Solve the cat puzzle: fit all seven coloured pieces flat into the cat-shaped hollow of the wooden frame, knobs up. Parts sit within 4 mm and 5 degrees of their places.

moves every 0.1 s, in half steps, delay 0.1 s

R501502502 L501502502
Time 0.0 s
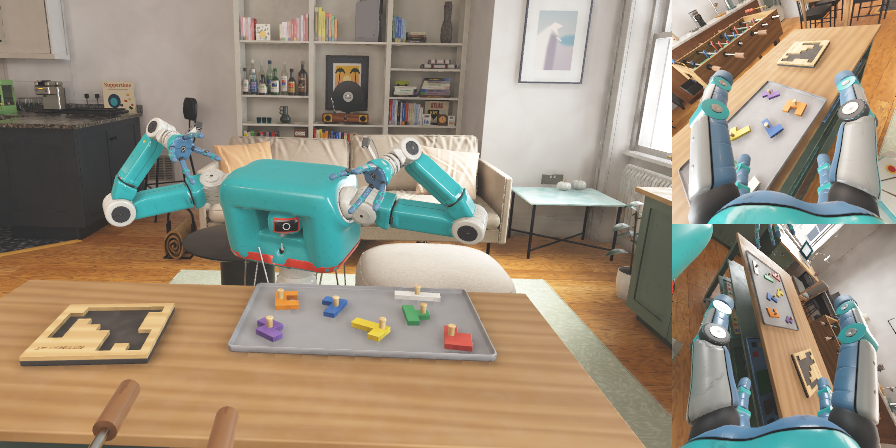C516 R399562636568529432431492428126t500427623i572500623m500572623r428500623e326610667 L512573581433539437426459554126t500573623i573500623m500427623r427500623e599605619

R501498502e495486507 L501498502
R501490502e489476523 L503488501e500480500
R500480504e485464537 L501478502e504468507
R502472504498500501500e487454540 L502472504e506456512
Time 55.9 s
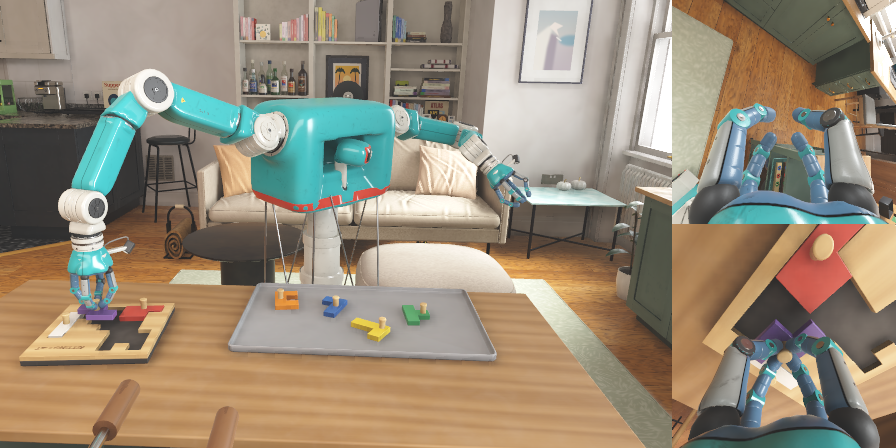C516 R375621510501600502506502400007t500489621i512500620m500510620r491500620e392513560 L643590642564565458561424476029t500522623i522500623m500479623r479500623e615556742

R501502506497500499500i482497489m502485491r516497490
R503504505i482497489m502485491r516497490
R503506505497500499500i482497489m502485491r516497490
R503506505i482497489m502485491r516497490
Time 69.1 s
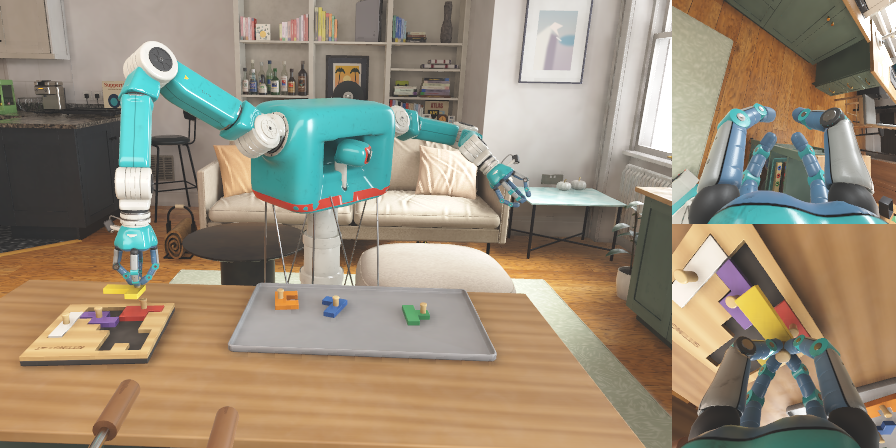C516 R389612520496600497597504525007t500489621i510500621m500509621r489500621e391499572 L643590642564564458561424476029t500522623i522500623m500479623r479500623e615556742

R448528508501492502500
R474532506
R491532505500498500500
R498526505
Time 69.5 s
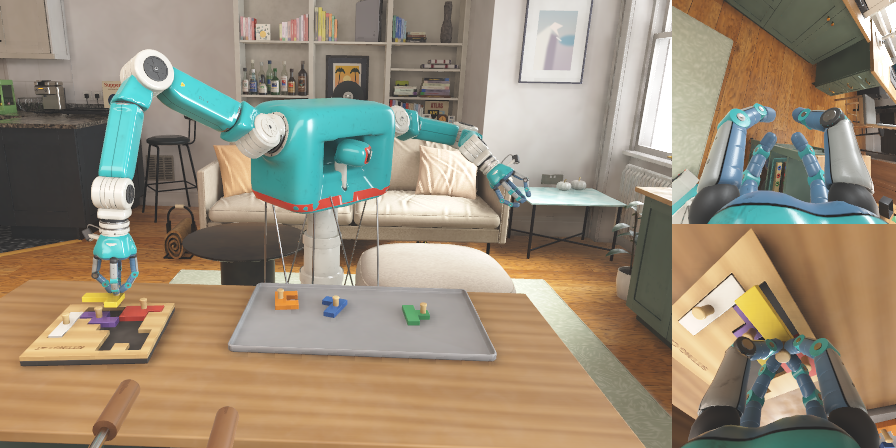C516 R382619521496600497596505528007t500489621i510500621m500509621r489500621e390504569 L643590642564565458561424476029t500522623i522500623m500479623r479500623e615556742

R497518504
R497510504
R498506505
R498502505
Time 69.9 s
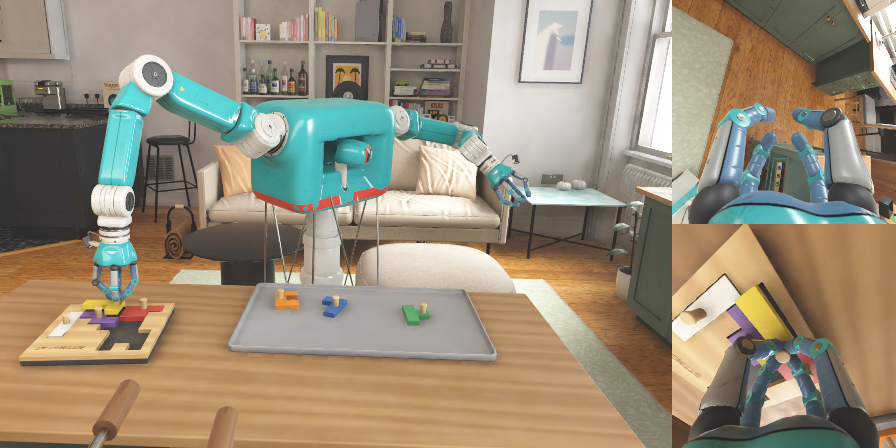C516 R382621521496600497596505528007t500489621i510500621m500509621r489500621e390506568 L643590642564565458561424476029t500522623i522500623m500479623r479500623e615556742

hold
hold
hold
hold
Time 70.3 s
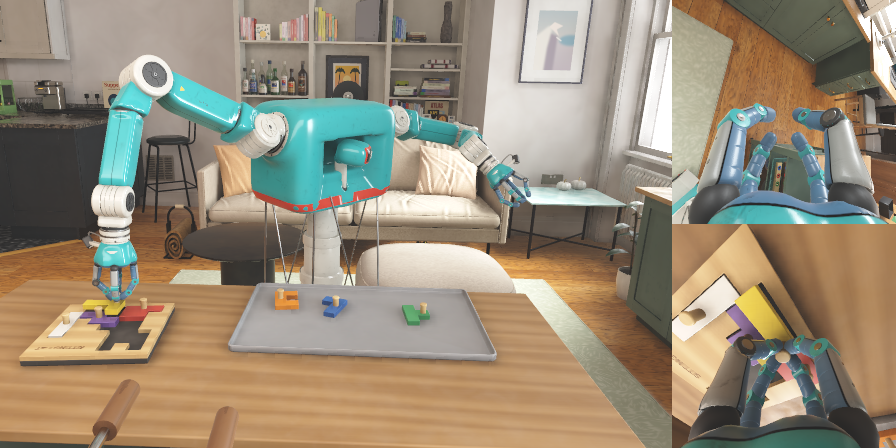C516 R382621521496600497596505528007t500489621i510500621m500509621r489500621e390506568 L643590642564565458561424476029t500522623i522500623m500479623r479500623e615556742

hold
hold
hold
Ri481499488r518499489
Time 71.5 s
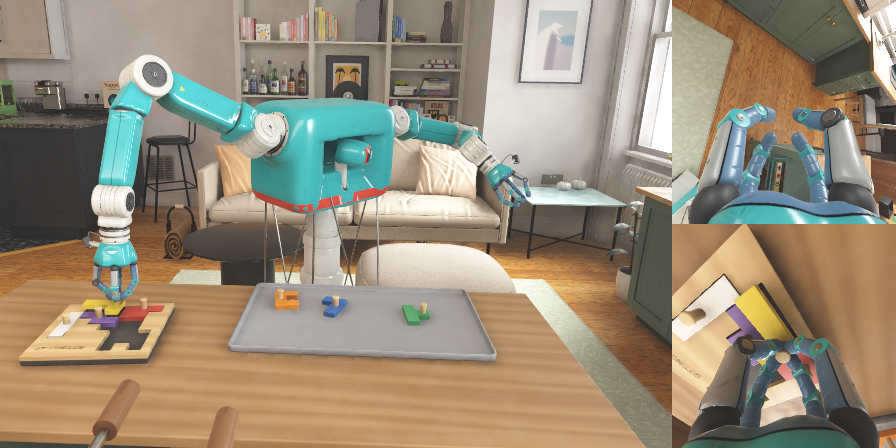C516 R382621521496600497596505528007t500489621i510500621m500509621r489500621e390506568 L643590642564565458561424476029t500522623i522500623m500479623r479500623e615556742

Ri481499488r518499489
Ri481499488r518499489
R498502505501500497500i481499488r518499489
R499504507i481499488r518499489
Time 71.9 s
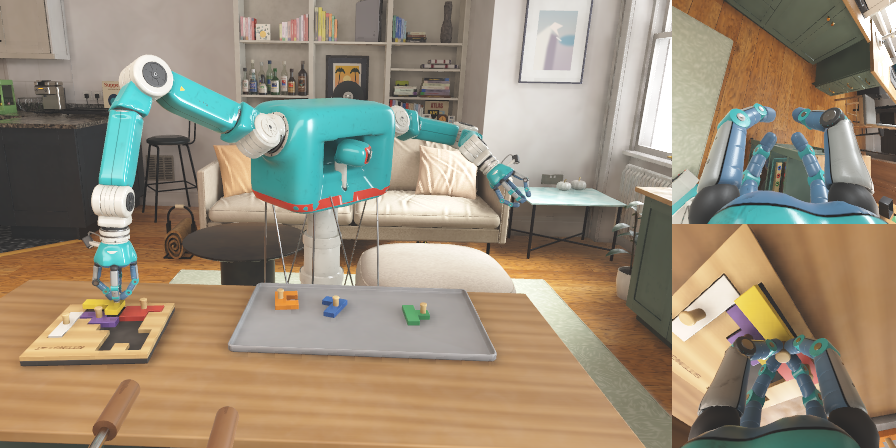C516 R382621521497600498596504528007t500489621i510500621m500509621r489500621e390506568 L643590642564565458561424476029t500522623i522500623m500479623r479500623e615556742

R499506507501500497500i481499488r518499489
R499506507501500497500i481499488r518499489
R498506505501500497500i481499488r518499489
R498506505i481499488r518499489
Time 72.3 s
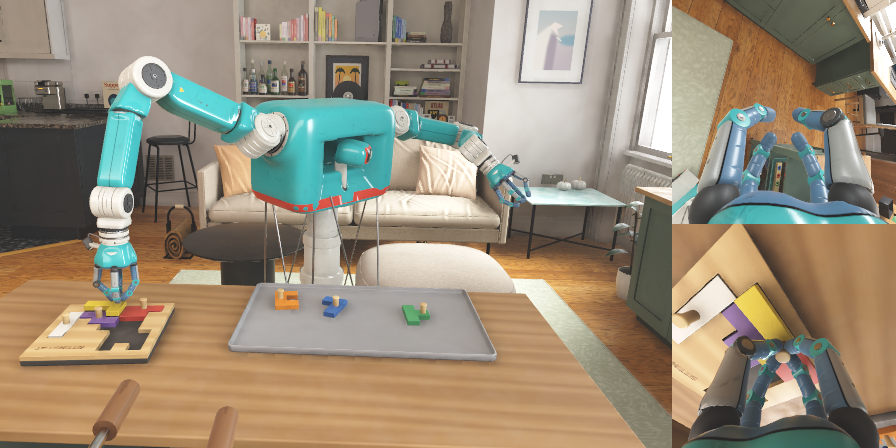C516 R382622522498600498596502527007t500489621i510500621m500509621r489500621e390507567 L643590642564565458561424476029t500522623i522500623m500479623r479500623e615556742

R499506503i481499488r518499489
R498504501i481499488r518499489
R498506501i481499488r518499489
R499508503i481499488r518499488
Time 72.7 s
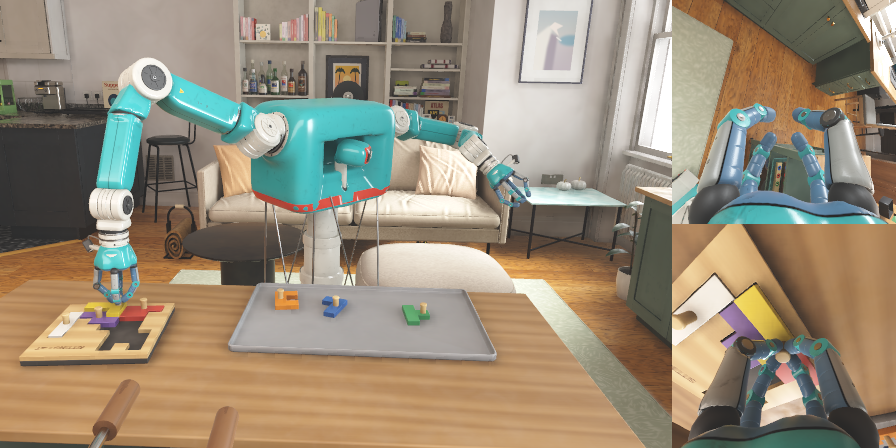C516 R382623521499600499596502527007t500489621i510500621m500509621r489500621e390507566 L643590642564565458561424476029t500522623i522500623m500479623r479500623e615556742

R497508504i481499488r518499488
R496508506i481499488r518498488
R498508505i481499488r518498489
R498508505i481499488r518498489
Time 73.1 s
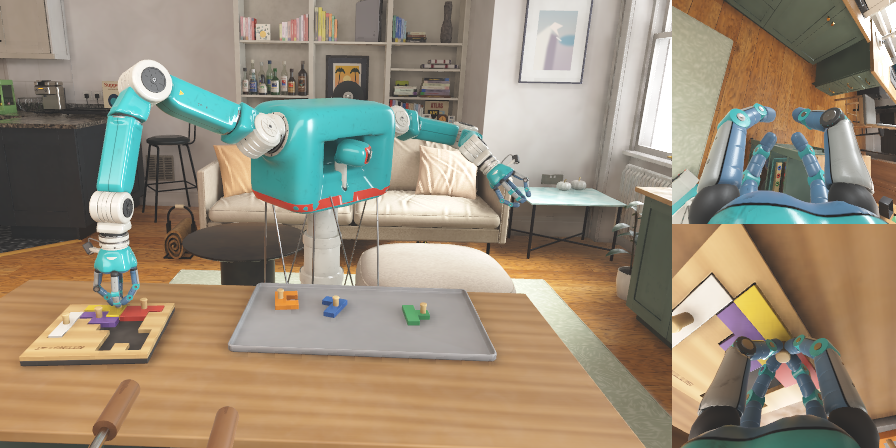C516 R382625521499600499596502528007t500489621i510500621m500509621r490500621e390508566 L643590642564565458561424476029t500522623i522500623m500479623r479500623e615556742

R497506504i481498488r518498489
Ri481498488r518498489
Ri481498488r518498489
Ri481498488r518498489
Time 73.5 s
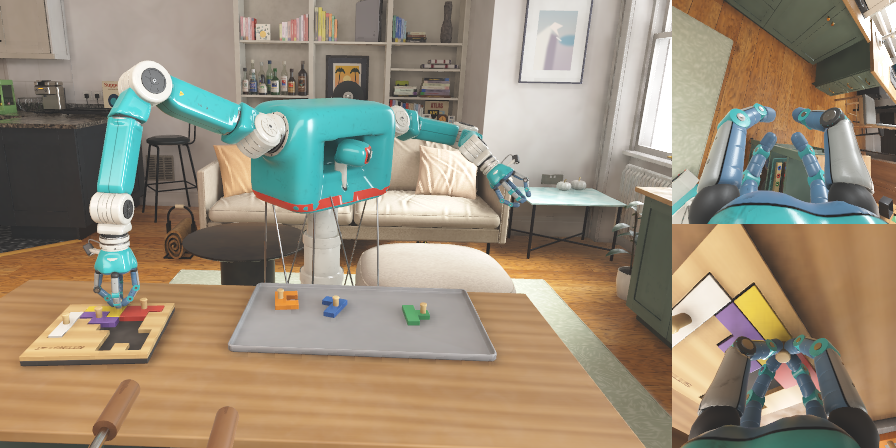C516 R382625521499600498596502527007t500489621i510500621m500509621r490500621e390509565 L643590642564565458561424476029t500522623i522500623m500479623r479500623e615556742

Rt500511494i485499491m500485491r515499491
Rt500504498i494499497m500494497r506499497
Rt500499500i501500500m500501500r499500500
Rt500498500i502500500m500502500r498500500
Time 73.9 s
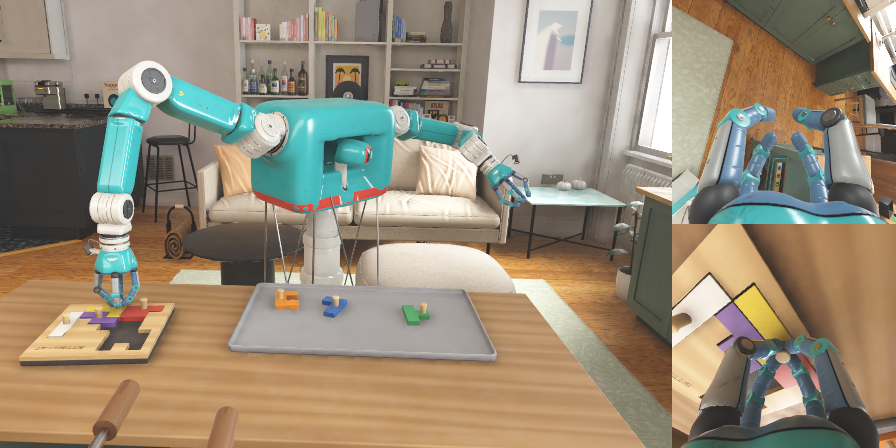C516 R382625521499600498596502527009t500488622i511500621m500510621r489500621e390509565 L643590642564565458561424476029t500522623i522500623m500479623r479500623e615556742

Rt500497500i503500500m500503500r497500500
Rt500496500i503500500m500504500r497500500
Ri503500500r497500500
Ri504500500m500505500r497500500
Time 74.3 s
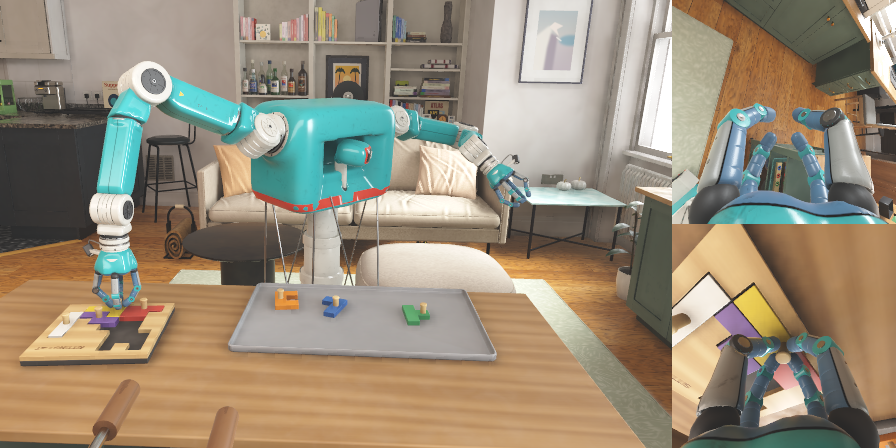C516 R382626521499600499596502527017t500484622i514500621m500514621r485500621e390509565 L643590642564565458561424476029t500522623i522500623m500479623r479500623e615556742

Rt500498501i504500501m500505501r496500501
Rt500497501i504500501r496500501
Rm500503501
Ri503500501m500502501r497500501
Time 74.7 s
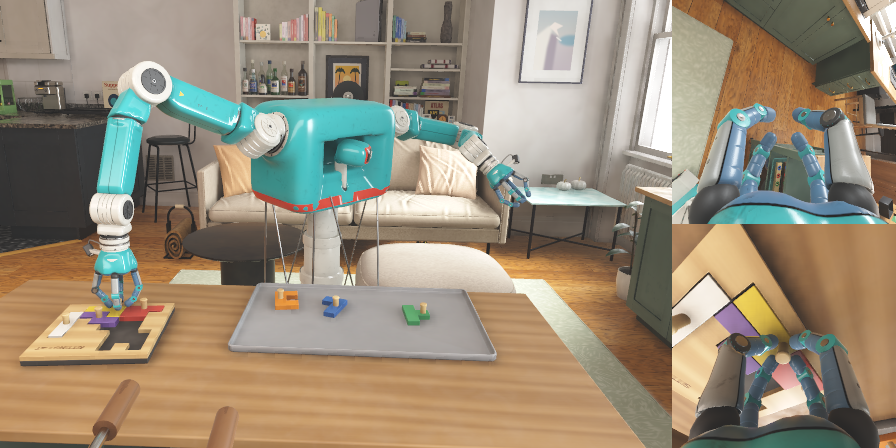C516 R382626521499600499596502527024t500481623i518500622m500518622r482500622e390509565 L643590642564565458561424476029t500522623i522500623m500479623r479500623e615556742

hold
hold
R498496505t500498501i502500501m500502501r498500501
R498490505m500502500
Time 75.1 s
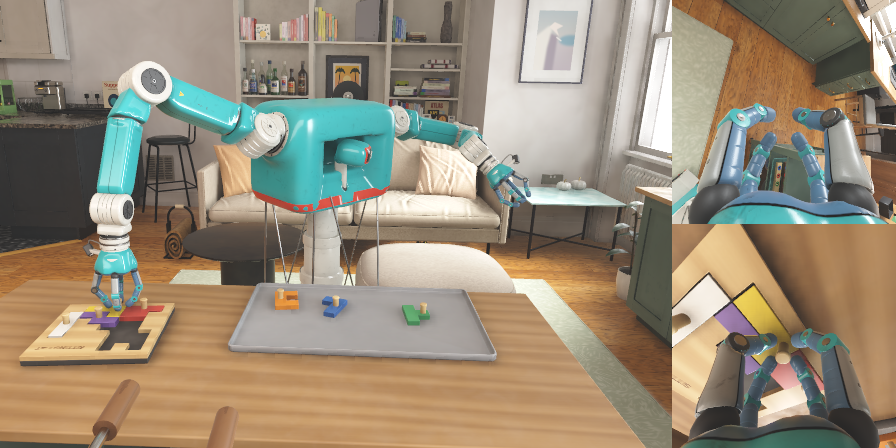C516 R382625522499600499596502527026t500480623i520500623m500520623r480500623e390508566 L643590642564565458561424476029t500522623i522500623m500479623r479500623e615556742

R500478504
R506466504m500501500
R525460505500496500500
R551464508500494500500
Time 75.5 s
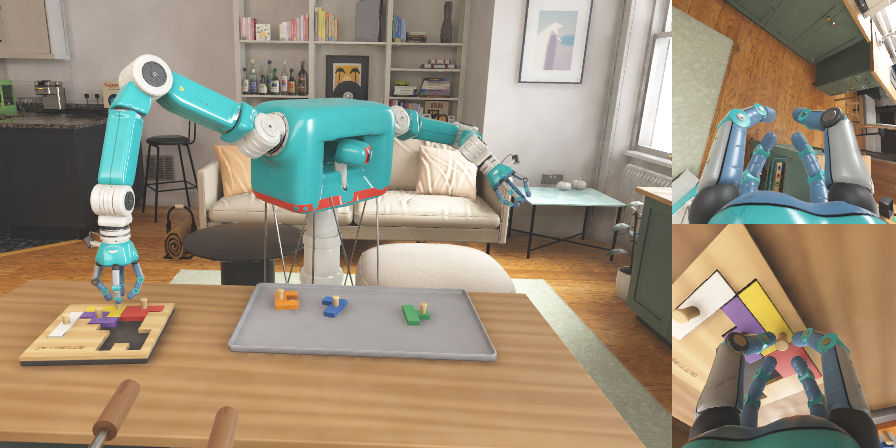C516 R385619522499600499596502528029t500479624i521500623m500521623r479500623e390504569 L643590642564564458561424476029t500522623i522500623m500479623r479500623e615556742

R583474509500492500500
R607486513500490500500
R622494514500488500500
R628500513502488499500
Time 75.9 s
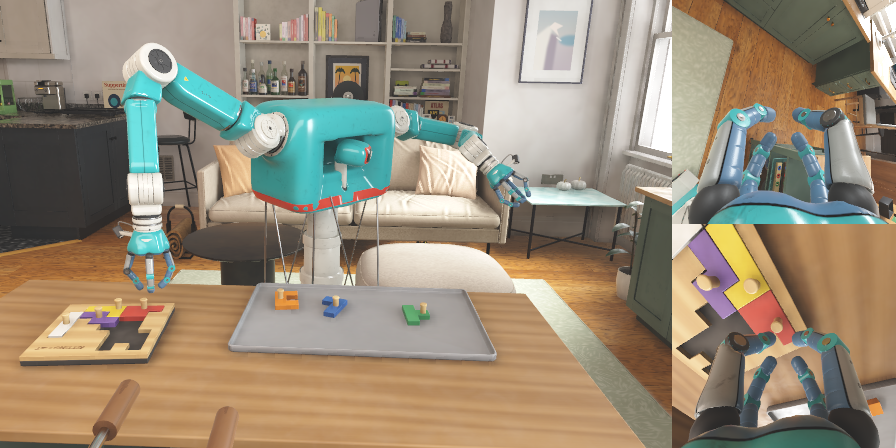C516 R407614524499600499593502535029t500479624i521500623m500521623r479500623e393500570 L643590642564565458561424476029t500522623i522500623m500479623r479500623e615556742

R631504514502490499500
R631504514500490500500
R632502516500488500500
R632502516500488500500
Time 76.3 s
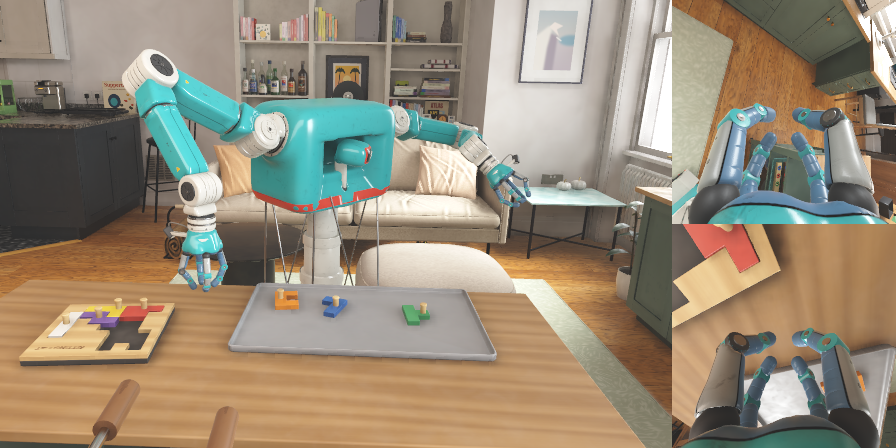C516 R436614526499600500590501544029t500479624i521500623m500521623r479500623e394507562 L643590642564565458561424476029t500522623i522500623m500479623r479500623e615556742

R632502516499490498500
R632504516499490498500
R632504518499490498500e563614412
R633506520500488500500
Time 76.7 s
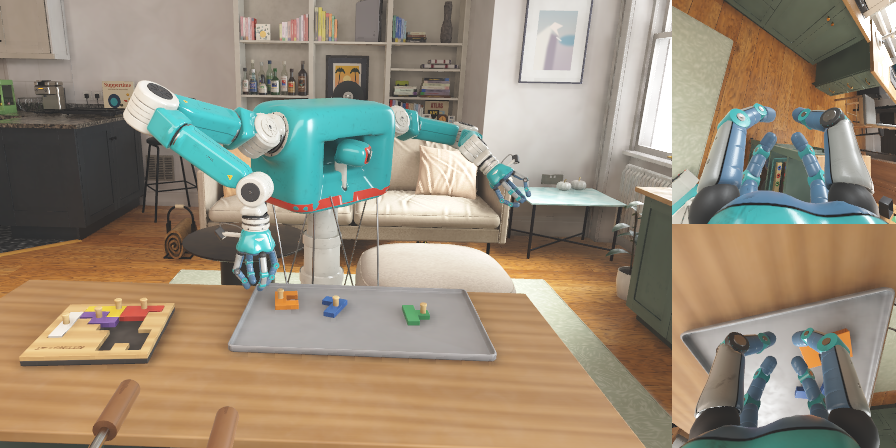C516 R465615529500600500586500551029t500479624i521500623m500521623r479500623e400525548 L643590642564564458561424476029t500522623i522500623m500479623r479500623e615556742

R633510520500488500500
R630516521500488500500
R617516519500490500500
R597514518500492500500
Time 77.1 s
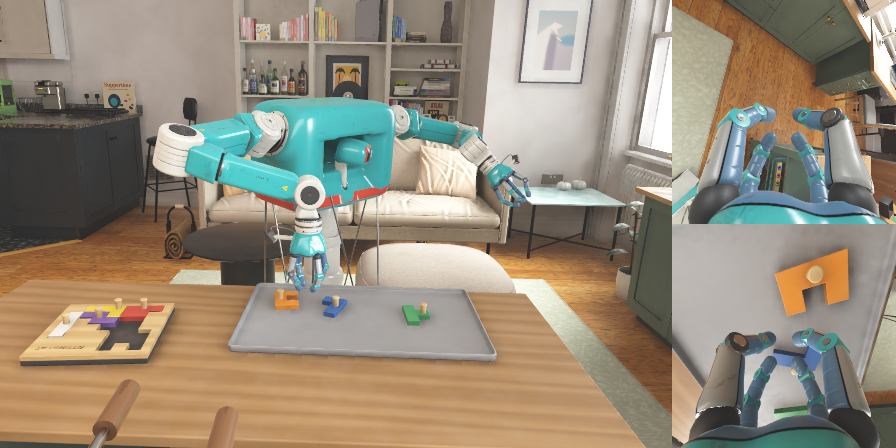C516 R492617532500600500581500558029t500479624i521500623m500521623r479500623e420543535 L643590642564565458561424476029t500522623i522500623m500479623r479500623e615555742

R566510516499494498500
R537506510499496498500
R513504507500498500500
R503502505
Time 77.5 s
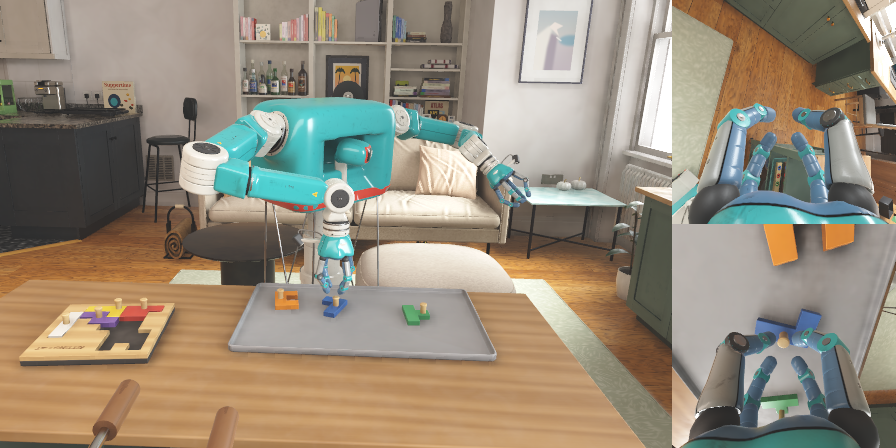C516 R502618534500600500579500561029t500479624i521500623m500521623r479500623e429548533 L643590642564565458561424476029t500522623i522500623m500479623r479500623e615555742

hold
hold
R500506504
R502512504
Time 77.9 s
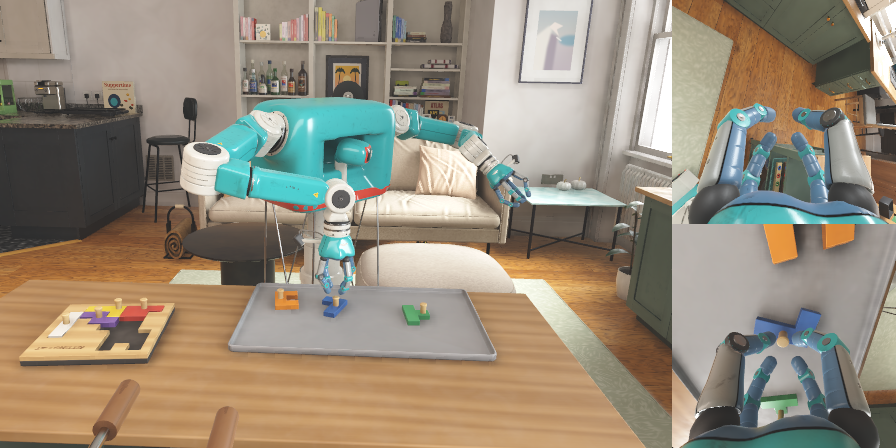C516 R502618534500600500579500561029t500479624i521500623m500521623r479500623e429549533 L643590642564565458561424476029t500522623i522500623m500479623r479500623e615555742

R502520504
R502526504
R500526504
R500522504t500503500i497500500m500496500r503500500
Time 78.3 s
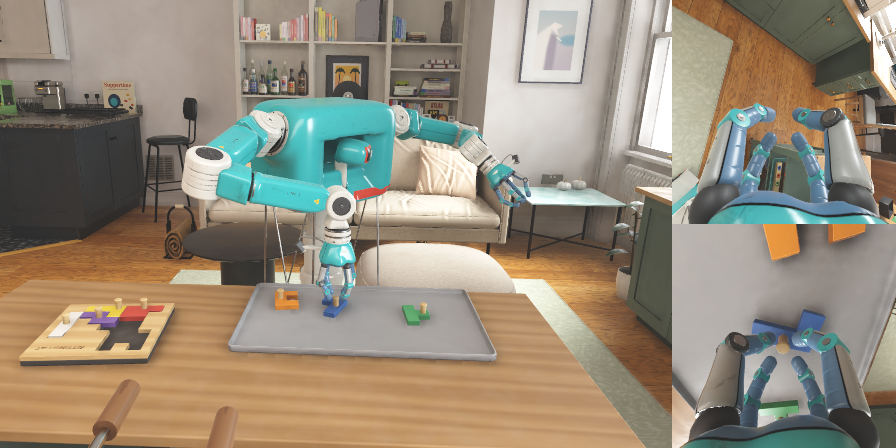C516 R503623534500600500579500561029t500479624i521500623m500521623r479500623e430551533 L643590642564565458561424476029t500522623i522500623m500479623r479500623e615555742

R500516504t500505498i493500498m500494498r507500498
R500510504t500503500i497500500m500497500r503500500
Rt500506498i492500497m500493497r508500497
R498502505t500499500i501500500m500501500r499500500
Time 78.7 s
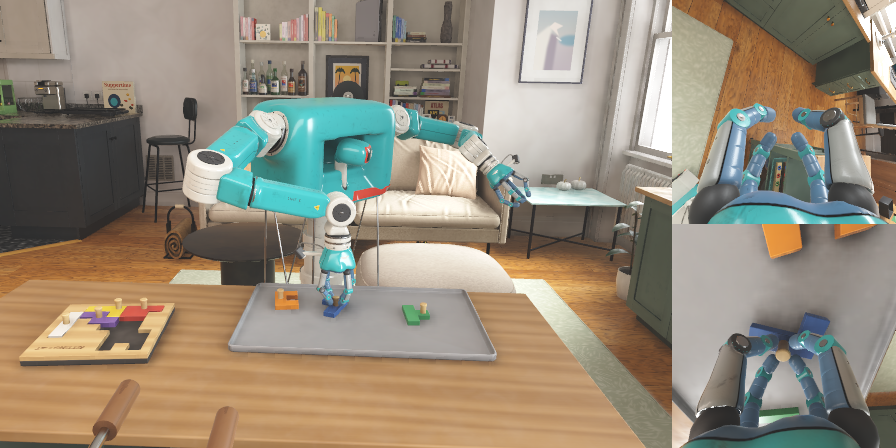C516 R503626534500600500579500561020t500483623i516500623m500517622r483500623e430553533 L643590642564565458561424476029t500522623i522500623m500479623r479500623e615555742

Rt500503501i497500501m500498501r503500501
Rt500503501i498500502m500499502r502500502
Ri497500501r503500501
Rt500506500i494500500m500495500r506500500
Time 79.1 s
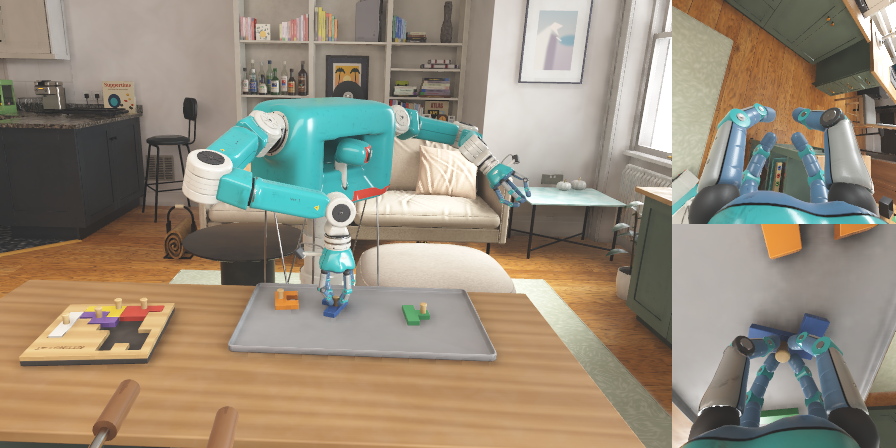C516 R503626534500600500579500561015t500487623i514500624m500515623r486500624e430553533 L643590642564565458561424476029t500522623i522500623m500479623r479500623e615555742

Rt500505500i494500500m500494500r506500500
Rt500505500i494500500m500494500r506500500
Rt500502499i497500498m500498499r504500498
Rt500508495i488500492m500489493r513500492
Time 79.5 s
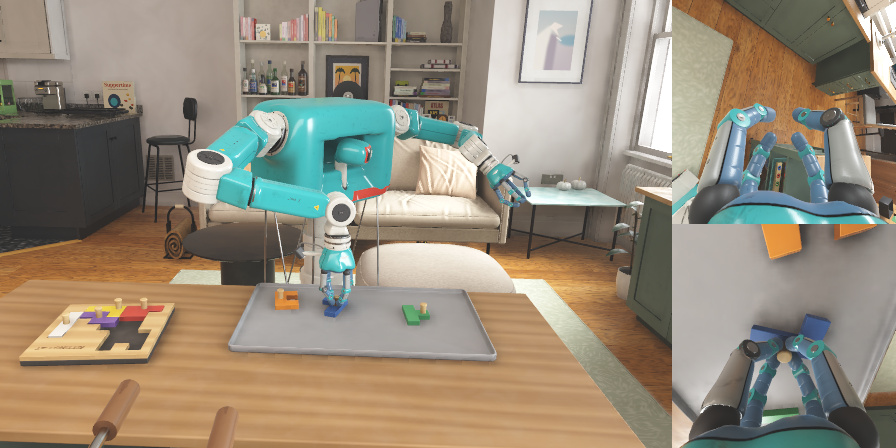C516 R503626534500600500579500561010t500489624i511500625m500513625r488500625e430553533 L643590642564564458561424476029t500522623i522500623m500479623r479500623e615555742

Rt500514491i479500486m500480487r521500486
Rt500517488i475500482m500475483r525500482
Rt500516489m500476484
Rt500516490
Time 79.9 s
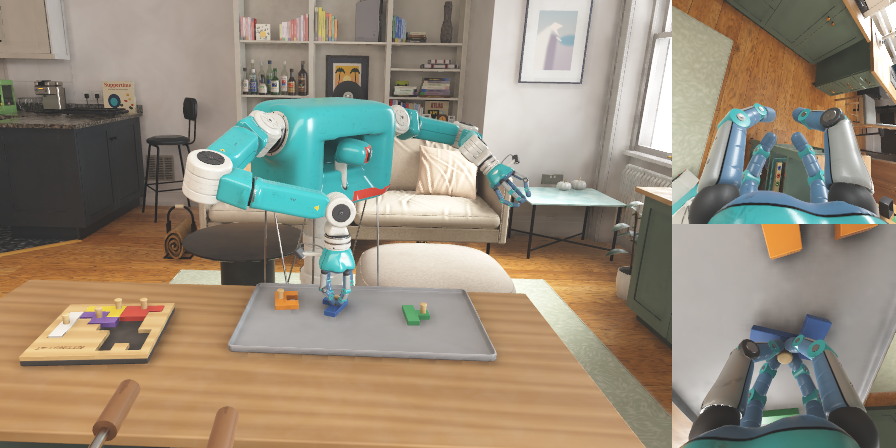C516 R503626534500600500579500561007t500491622i510500623m500512623r490500623e430553533 L643590642564565458561424476029t500522623i522500623m500479623r479500623e615555742

Rt500515491i476500484
Rr524500484
hold
hold
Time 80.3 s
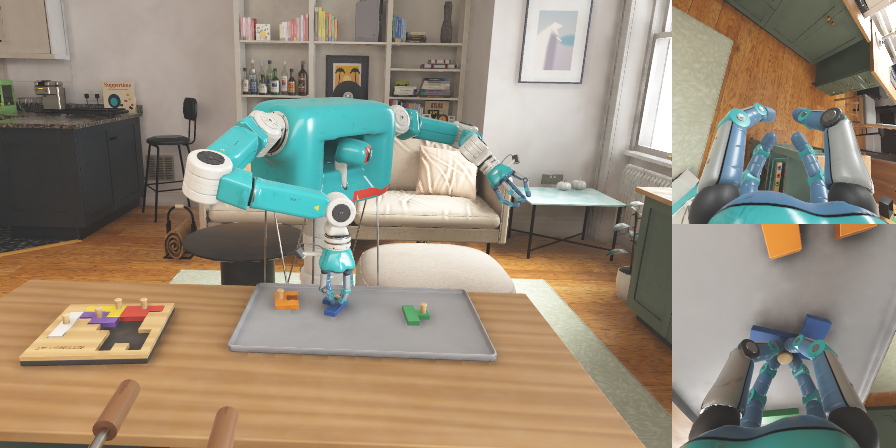C516 R503626534500600500579500561007t500491623i510500623m500511623r490500623e430553533 L643590642564565458561424476029t500522623i522500623m500479623r479500623e615555742

hold
R500500504
R502500504
hold
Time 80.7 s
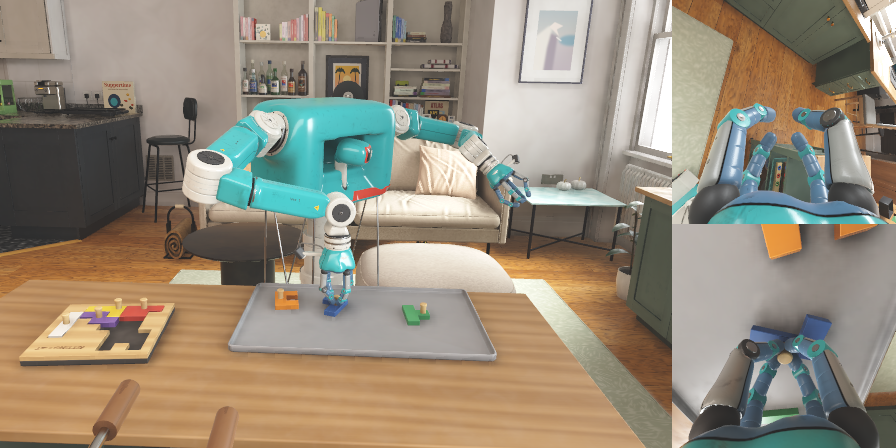C516 R503626534500600500579500561007t500491623i510500623m500511623r490500623e431553533 L643590642564565458561424476029t500522623i522500623m500479623r479500623e615555742

hold
hold
R500496504
R500490504
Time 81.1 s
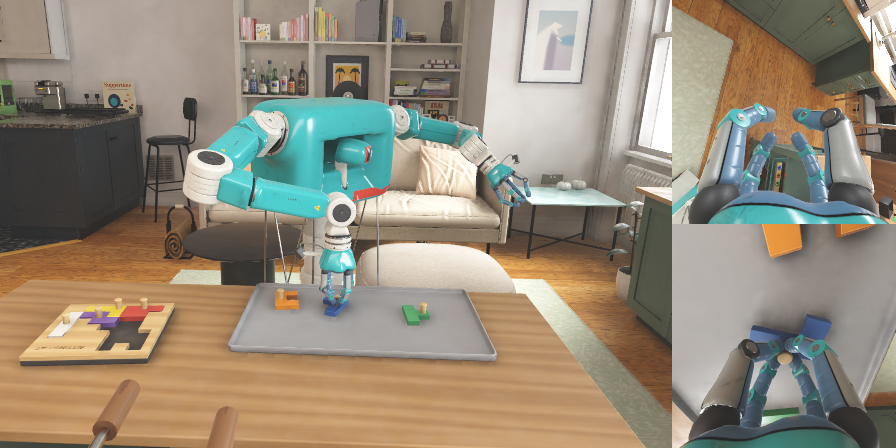C516 R503625534500600500579500561007t500491623i510500623m500511623r490500623e431553533 L643590642564565458561424476029t500522623i522500623m500479623r479500623e615555742

R500478504
R498466505e511484495
R496456505500504500500
R487454502500510500500
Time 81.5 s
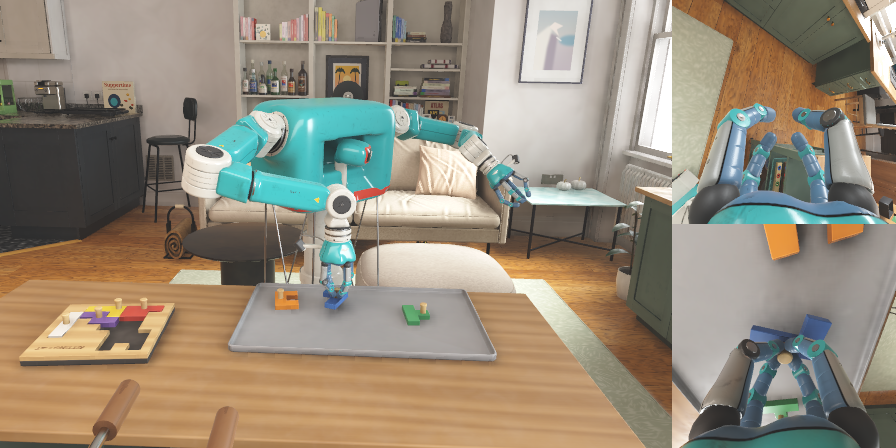C516 R503619534500600500580500560007t500491623i510500623m500511623r490500623e430548532 L643590642564565458561424476029t500522623i522500623m500479623r479500623e615556742

R463460494500526500500
R439468486500544500500
R413480479500562500500
R394490473498576501500
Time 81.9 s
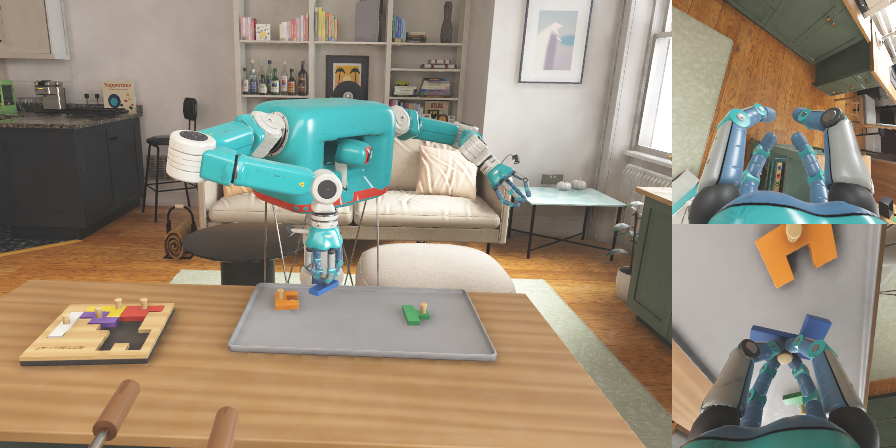C516 R490612530500600500594500533007t500491623i510500623m500511623r490500623e417539536 L643590642564565458561424476029t500522623i522500623m500479623r479500623e615556742

R386496470498584501500
R384498469500586500500
R381498469500586500500
R380498467498586501500
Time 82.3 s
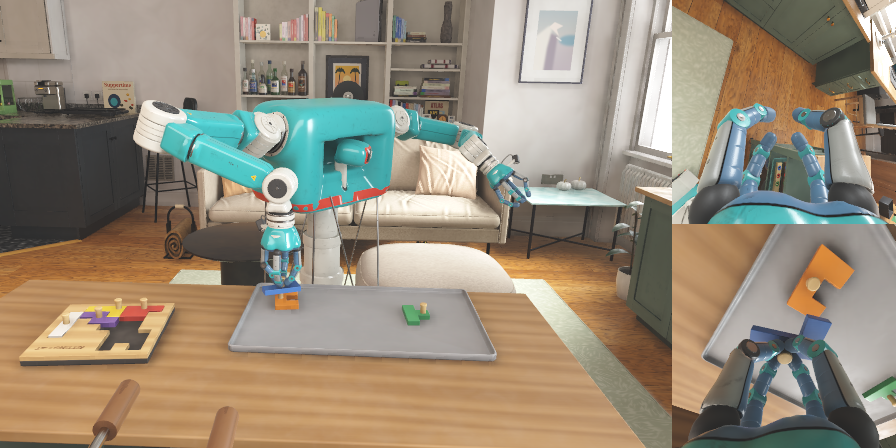C516 R466611523500600500595500470007t500491623i510500623m500511623r490500623e401525548 L643590642564565458561424476029t500522623i522500623m500479623r479500623e615556742

R380500467498586501500
R380500467498586501500
R381500469496584502500
R382498470496584500500
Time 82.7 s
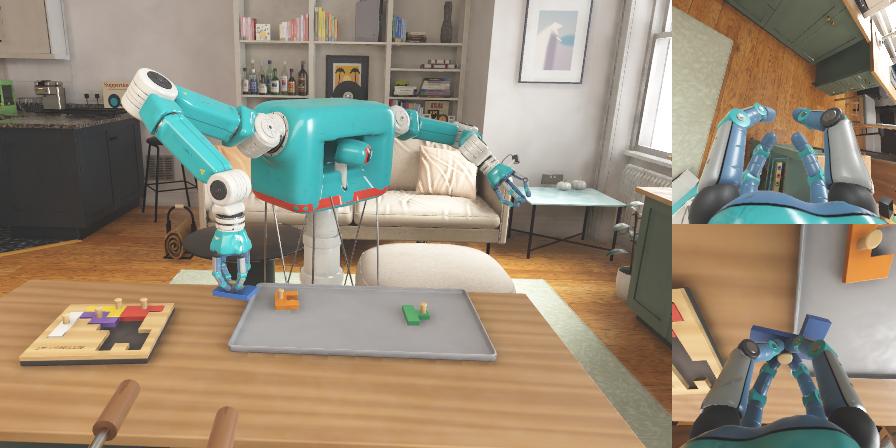C516 R440611515499600500557500418007t500491623i510500623m500511623r490500623e395511558 L643590642564565458561424476029t500522623i522500623m500479623r479500623e615556742

R382498470497584499500
R381500469497584499500
R384502471498582501500
R389504471498580501500
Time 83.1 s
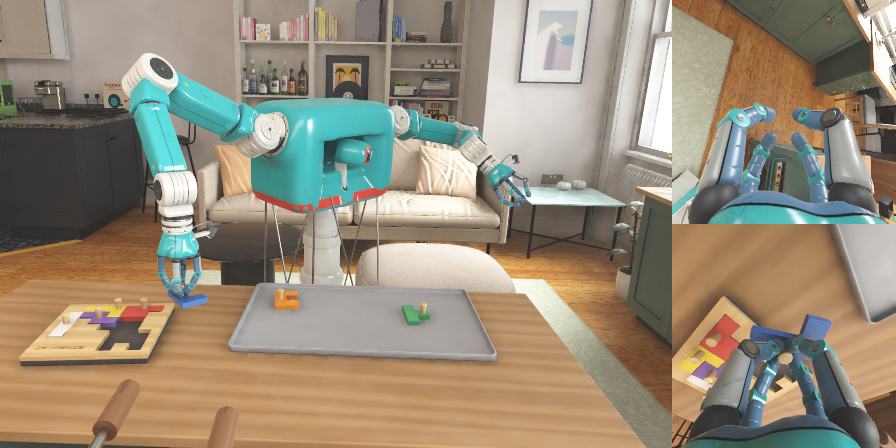C516 R414611507499600499497499400007t500491623i510500623m500511623r490500623e394506563 L643590642564565458561424476029t500522623i522500623m500479623r479500623e615556742

R405510476497568499500
R427518484499552498500
R456528493500532500500
R479532499500516500500i477501484m501476483r524501483
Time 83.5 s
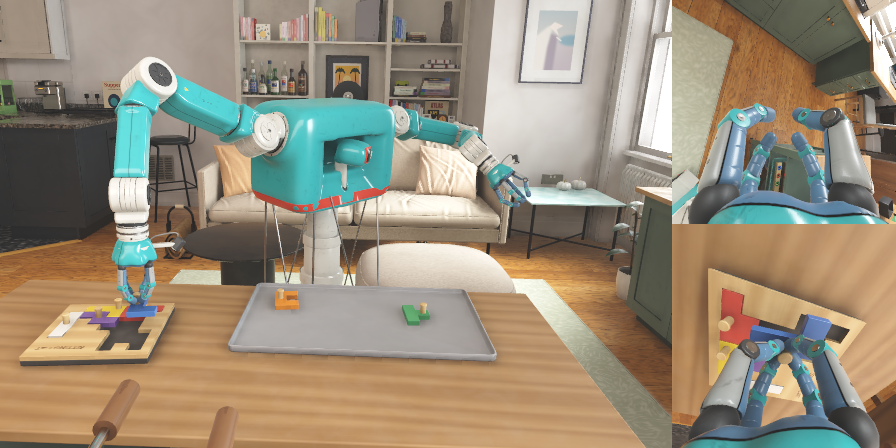C516 R398615502499600499457499410007t500491623i510500623m500511623r490500623e394509561 L643590642564564458561424476029t500522623i522500623m500479623r479500623e615556742

R493532504
R497526504
R498518505498498501500
R500510504
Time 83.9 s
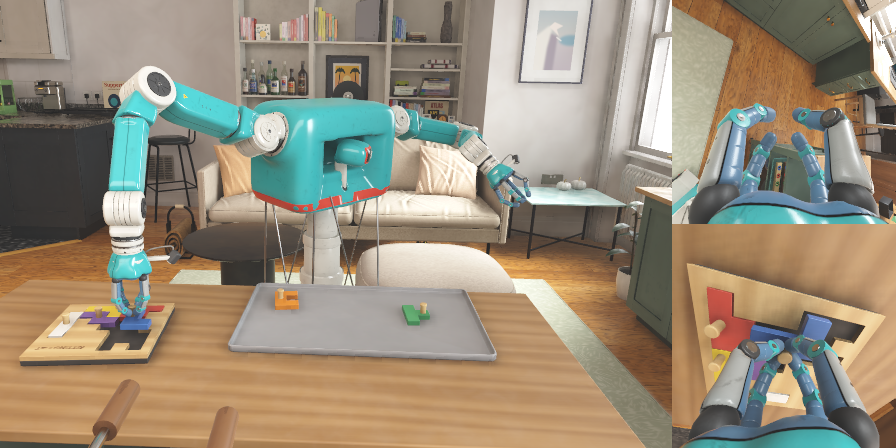C516 R397621502499600499455499411007t500491623i510500623m500511623r490500623e394513558 L643590642564565458561424476029t500522623i522500623m500479623r479500623e615556742

hold
hold
hold
R498500505
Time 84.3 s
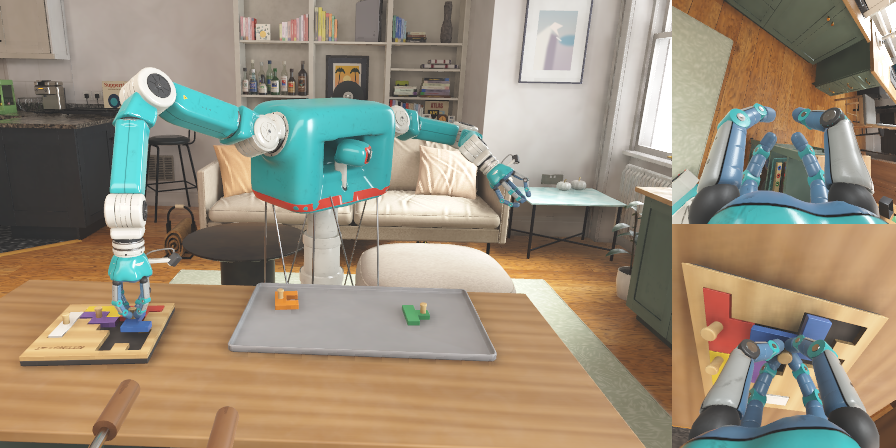C516 R398621502499600499455499411007t500491623i510500623m500511623r490500623e394513558 L643590642564565458561424476029t500522623i522500623m500479623r479500623e615556742

hold
hold
hold
R497500504
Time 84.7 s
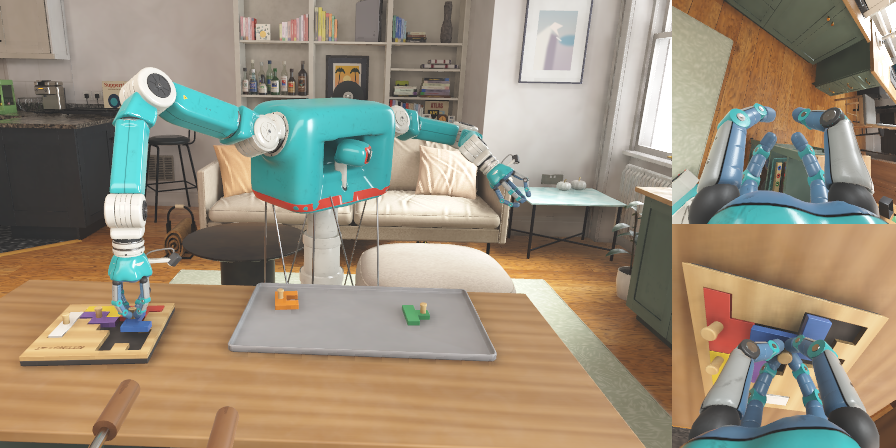C516 R398621502499600499455499411007t500491623i510500623m500511623r490500623e394513558 L643590642564565458561424476029t500522623i522500623m500479623r479500623e615556742

R494502501501498497500
R492504502502498495500
R495504503
R496506505
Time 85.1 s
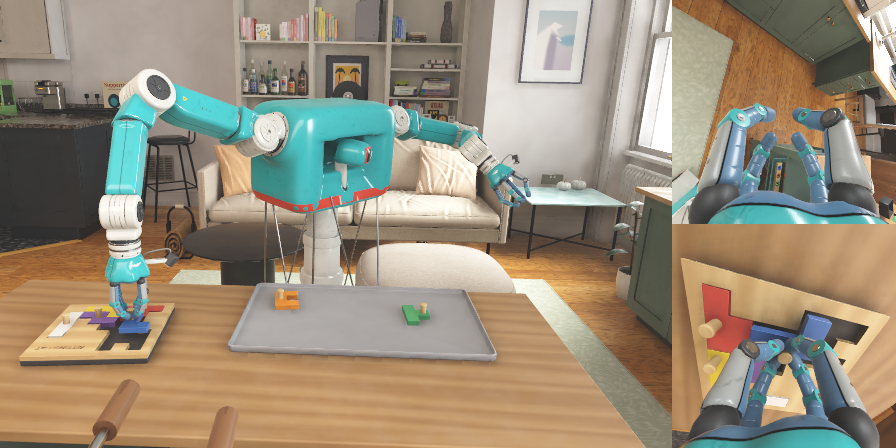C516 R397622501502600500455501410007t500491623i510500623m500511623r490500623e394514558 L643590642564565458561424476029t500522623i522500623m500479623r479500623e615556742

R497508504
R498510505
R501512506
R502512508
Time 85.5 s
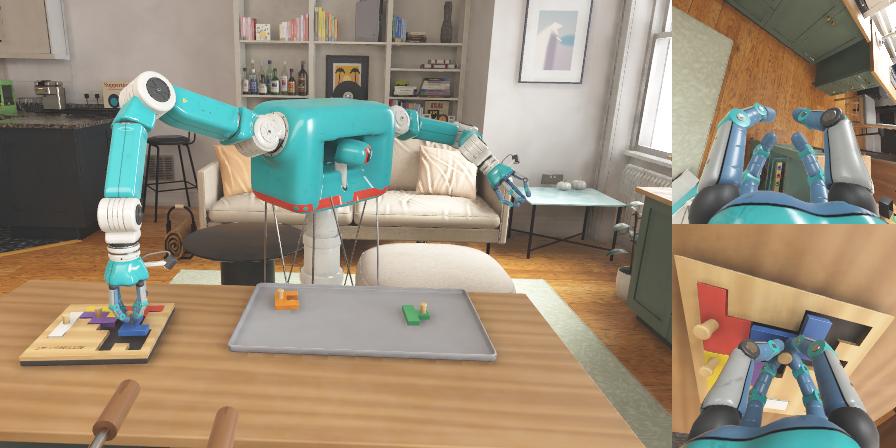C516 R396624501501600500455501410007t500491623i510500623m500511623r490500623e394515557 L643590642564565458561424476029t500522623i522500623m500479623r479500623e615556742

R502512508
R500508509
R499504507
hold
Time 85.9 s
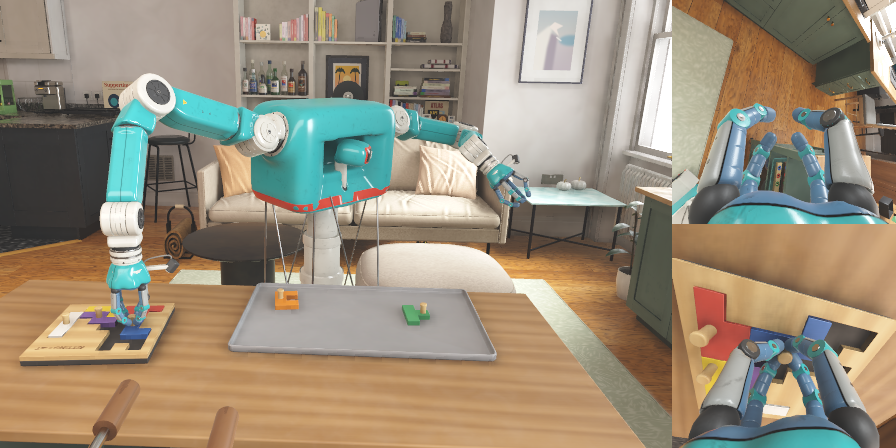C516 R397625502501600500456500410007t500491623i510500623m500511623r490500623e394516557 L643590642564565458561424476029t500522623i522500623m500479623r479500623e615556742

Rt500515491i477501484m501476483r524501483
Ri477501484m501476483r524501483
Rt500508496i487501493m501487493r513501493
Rt500500499i499500500m500499500r501500500
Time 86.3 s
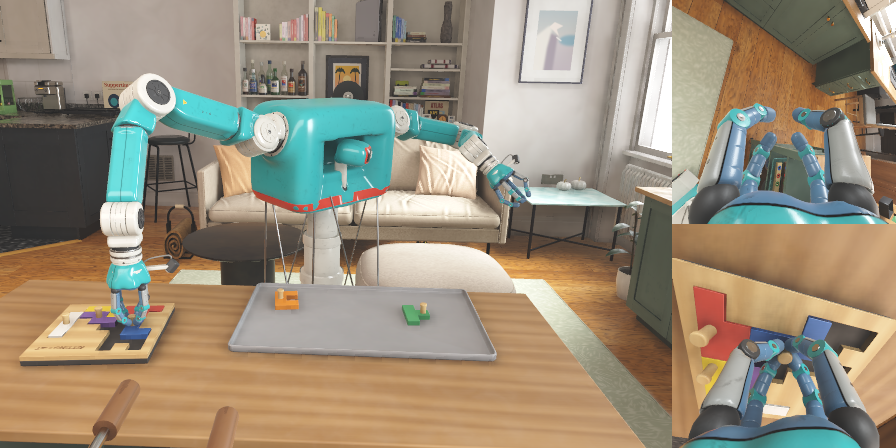C516 R397625502501600500455500410007t500491623i510500623m500511623r490500623e394516557 L643590642564565458561424476029t500522623i522500623m500479623r479500623e615556742

Rt500498500i501500500m500501500r499500500
Rt500497500i503500500m500502500r497500500
Rt500497500i503500499m500503499r497500499
Rt500492500i507500499m500507499r492500499
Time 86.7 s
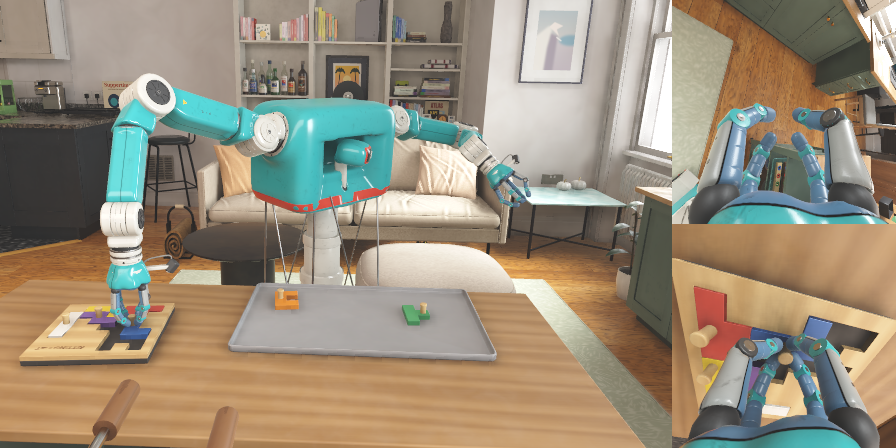C516 R397626502501600500455501410013t500488623i513500623m500514623r487500623e394516557 L643590642564565458561424476029t500522623i522500623m500479623r479500623e615556742

Ri507500500m500508500r493500500
Rm500505500
hold
R499500503i501500500m500499500
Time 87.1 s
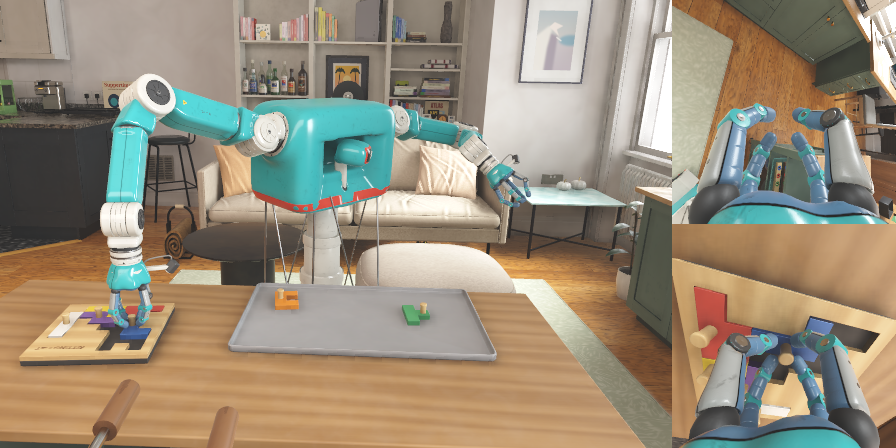C516 R397626502501600500455501410026t500481623i520500623m500520623r481500623e394516557 L643590642564565458561424476029t500522623i522500623m500479623r479500623e615556742

hold
hold
hold
R498496505t500498500i501500500m500502500r498500500
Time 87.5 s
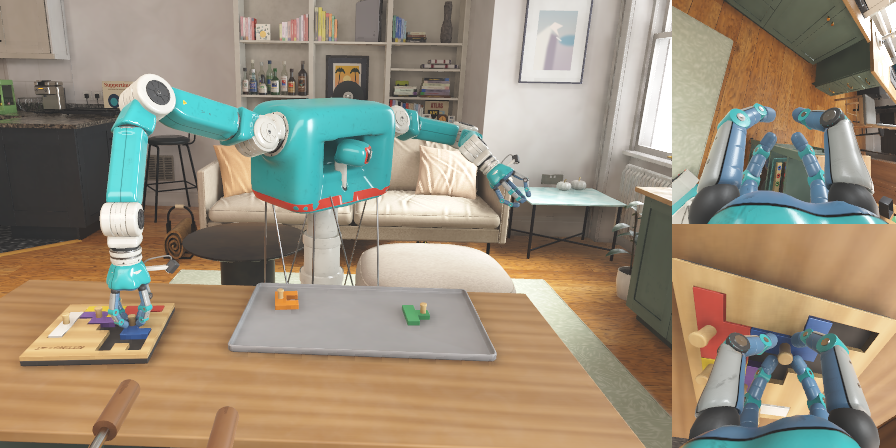C516 R397626502501600500455501410025t500481623i520500623m500520623r481500623e394516557 L643590642564565458561424476029t500522623i522500623m500479623r479500623e615556742

R500488504
R501476506500498500500
R505466506500496500500i501500500
R527460509500484500500
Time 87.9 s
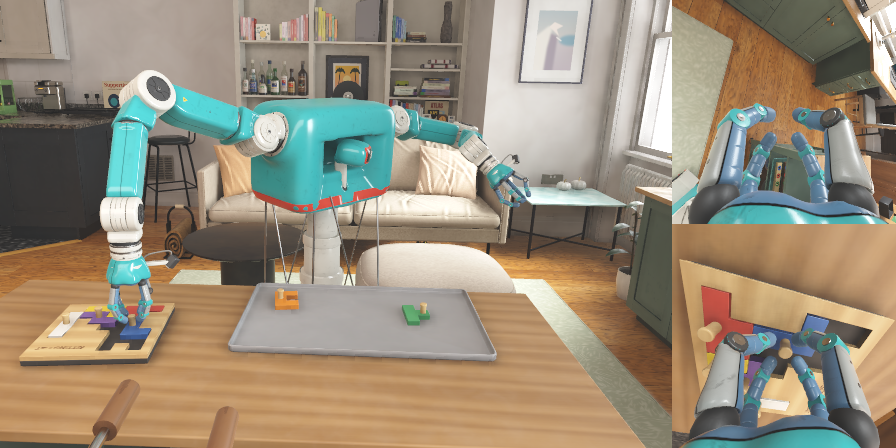C516 R397621502501600500457501410029t500479623i521500623m500521623r479500623e394513558 L643590642564565458561424476029t500522623i522500623m500479623r479500623e615556742

R551462512499470498500
R578474516500454500500
R602486520500440500500
R618494521498430501500
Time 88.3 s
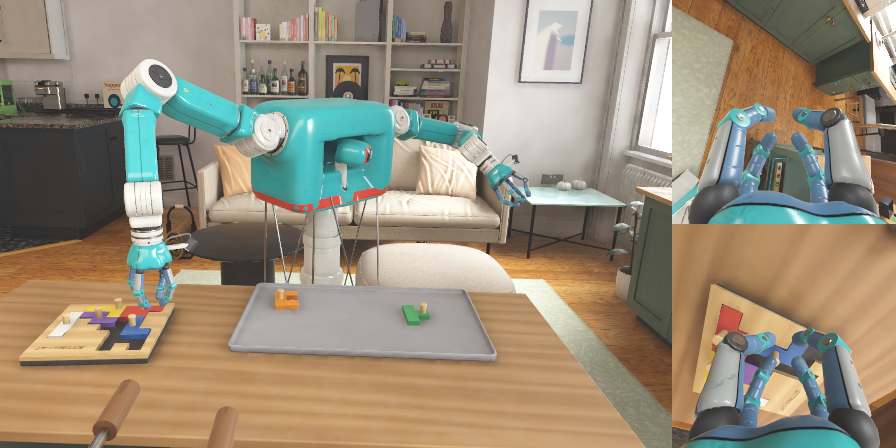C516 R414615505502600500488501401029t500479623i521500623m500522623r479500623e394509560 L643590642564564458561424476029t500522623i522500623m500479623r479500623e615556742

R624498522498428501500
R625500522500428500500
R624502522500428500500
R624502522498428501500
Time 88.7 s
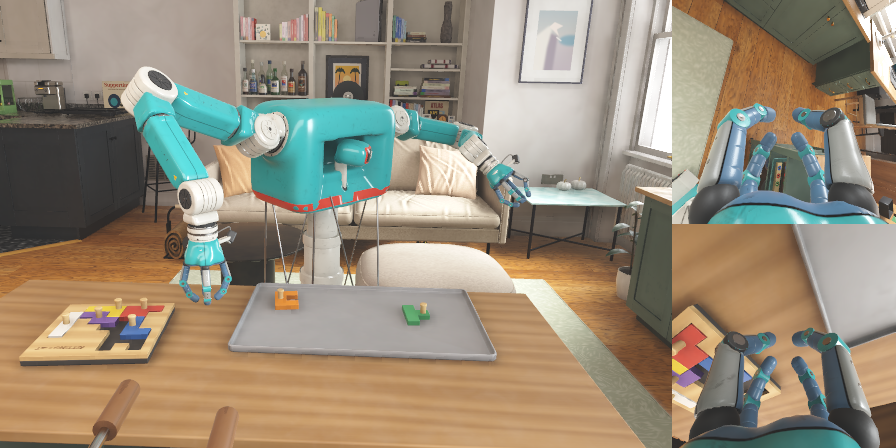C516 R441614509501600501541500409029t500479623i521500623m500522623r479500623e396516555 L643590642564564458561424476029t500522623i522500623m500479623r479500623e615556742

R625502522498428501500e544588433
R625502522500428500500
R628500522500426500500
R624502524500428500500
